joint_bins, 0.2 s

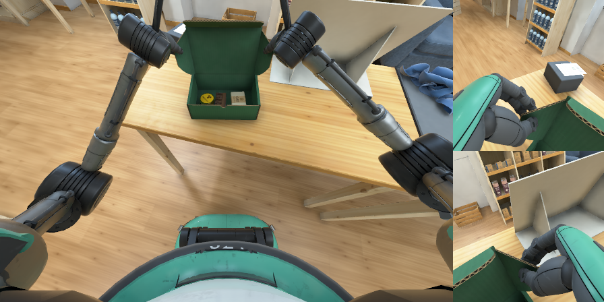R joints 61 35 -48 113 9 -88 120, 641 -125 185, 61 40 -69, 57 -82 2, 0, tips 16 43 123, 23 56 124, 8 55 124, -10 43 56, -22 42 51. L joints 46 22 -29 114 -3 -88 103, 641 143 185, 62 -39 -68, -55 -83 -2, 0, tips 16 -43 122, 24 -56 124, 6 -56 123, -10 -43 56, -22 -42 51. Torso joints 158. Base. Head 0 50. Camera 173 0 456, 44 0 -90, 0 -100 0

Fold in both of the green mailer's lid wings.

124 120 119 132 103 115 146 0 128 128 128 128 127 128 128 129 129 128 128 128 128 128 128 123 121 117 132 101 121 147 1 128 128 128 128 128 128 128 128 128 128 128 128 128 128 128 128 128 128 128 128 128
